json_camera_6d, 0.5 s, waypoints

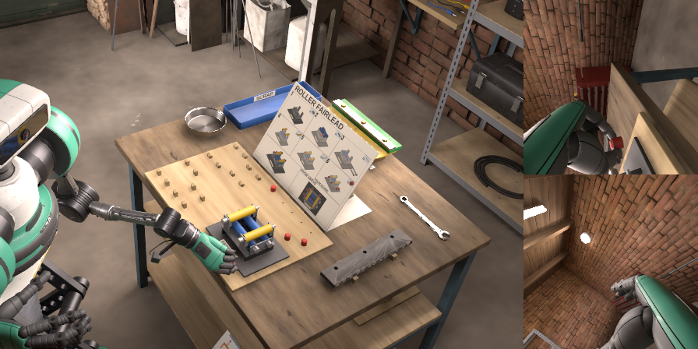R -321 196 1017, 73 -49 47, 67 44 -59, 96, tips 15 -12 123, 21 106 124, 4 106 125, -13 107 122, -28 104 102. L -84 248 1746, 59 26 76, -54 -58 61, 5, tips 15 -33 124, 16 -61 125, 6 -44 63, -10 -41 56, -22 -41 51. Base. Camera 1417, 8 -75 -66
{"right": {"position": [-0.321, 0.196, 1.017], "rotation": [-0.086, -0.748, -0.658, 0.674, 0.443, -0.592], "gripper": 0.096, "thumb": [0.015, -0.012, 0.123], "index": [0.021, 0.106, 0.124], "middle": [0.004, 0.106, 0.125], "ring": [-0.013, 0.107, 0.122], "little": [-0.028, 0.104, 0.102]}, "left": {"position": [-0.084, 0.248, 1.746], "rotation": [-0.600, 0.774, 0.205, -0.539, -0.580, 0.611], "gripper": 0.005, "thumb": [0.015, -0.033, 0.124], "index": [0.016, -0.061, 0.125], "middle": [0.006, -0.044, 0.063], "ring": [-0.010, -0.041, 0.056], "little": [-0.022, -0.041, 0.051]}, "base": [0.000, 0.000, 0.000]}

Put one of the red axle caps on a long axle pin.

{"right": {"position": [-0.321, 0.196, 1.017], "rotation": [-0.086, -0.749, -0.658, 0.674, 0.443, -0.592], "gripper": 0.096, "thumb": [0.015, -0.012, 0.123], "index": [0.021, 0.106, 0.124], "middle": [0.004, 0.106, 0.125], "ring": [-0.013, 0.107, 0.122], "little": [-0.028, 0.104, 0.102]}, "left": {"position": [-0.076, 0.185, 1.691], "rotation": [-0.606, 0.769, 0.204, -0.538, -0.585, 0.607], "gripper": 0.000, "thumb": [0.016, -0.043, 0.121], "index": [0.017, -0.051, 0.122], "middle": [0.006, -0.045, 0.062], "ring": [-0.011, -0.043, 0.055], "little": [-0.021, -0.041, 0.051]}, "base": [0.000, 0.000, 0.000]}
